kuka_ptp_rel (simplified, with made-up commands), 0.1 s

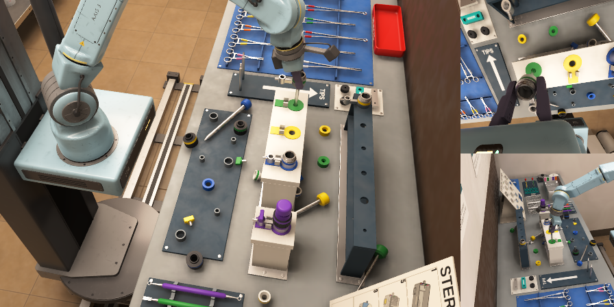R joints -38 27 -38 95 7 53 158, 608 101 207, 31 0 -95, 3 -100 0, 31. Torso joints 529. Base. Camera 605 -710 917, -12 62 -77, 98 20 0

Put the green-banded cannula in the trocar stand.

PTP_REL {A1 0.69, A2 1.29, A3 1.02, A4 1.74, A5 2.47, A6 -3.38, A7 -0.31}
GRIP(0.0)
